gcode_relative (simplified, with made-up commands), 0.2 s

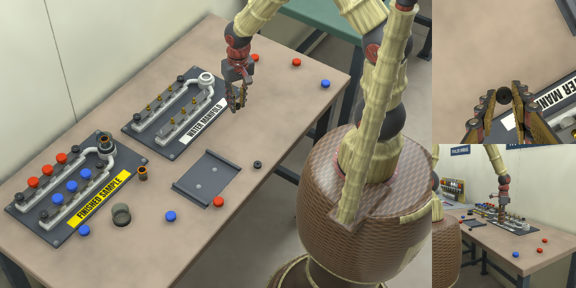R 496 14 957, -1 0 -100, 42 91 0, 23. Base. Camera -358 1042 2297, 44 -48 -76, -74 -67 0

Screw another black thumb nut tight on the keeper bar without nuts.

G91 G1 X14.8 Y2.6 Z8.5 A0.2 B-0.2 C8.1 S0.0
